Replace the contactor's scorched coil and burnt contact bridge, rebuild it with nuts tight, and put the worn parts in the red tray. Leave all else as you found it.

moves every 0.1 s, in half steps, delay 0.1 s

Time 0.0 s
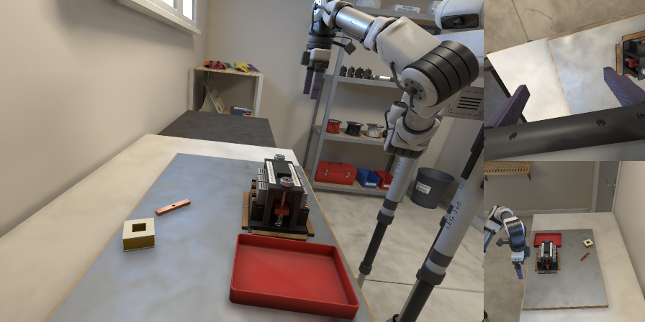C522 R557519445500600500495500400110e593496370

hold
B500502500
B501506500
B502513501
B503519501
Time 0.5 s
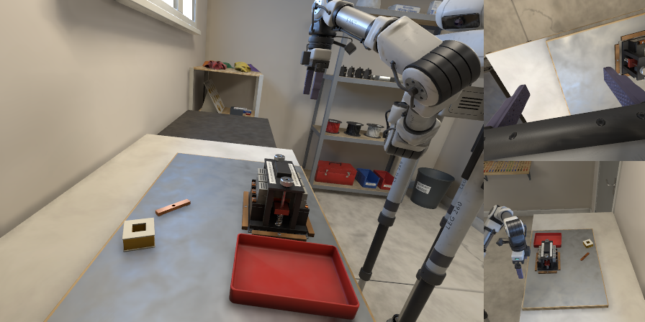C522 R557519443500600500495500400110e593496369

B503525501
B504530501
B504534501
B505537501
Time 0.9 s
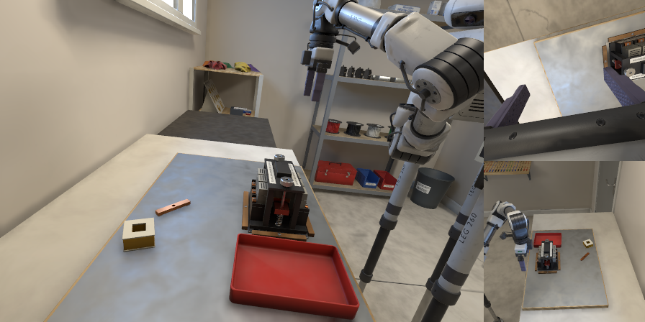C522 R554519432500600500495500400110e591496359

B505540502
B505541502
B505541502
B506540501
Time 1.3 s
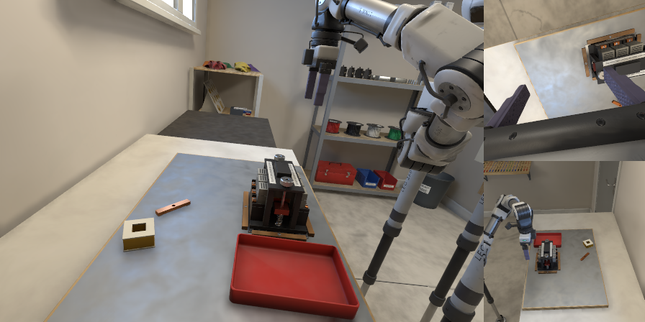C522 R551519413500600500496500400110e588496341

B506538501
B505535501
B504531502
B503527501
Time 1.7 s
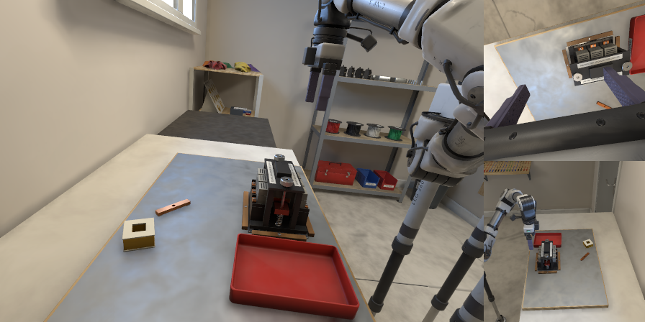C522 R548519397500600500496500400110e585496325

B503522501
B502516501
B501509500
hold
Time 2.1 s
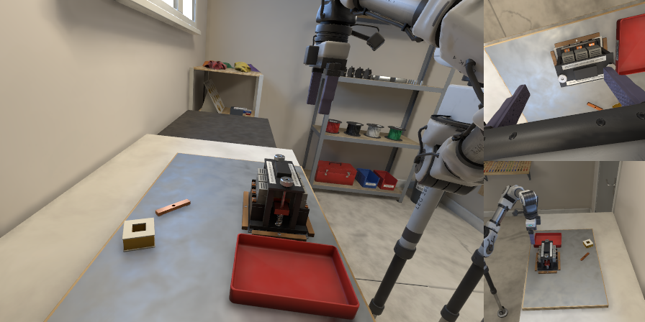C522 R546519387500600500497500400110e584496314

hold
hold
hold
R497500501500502500460
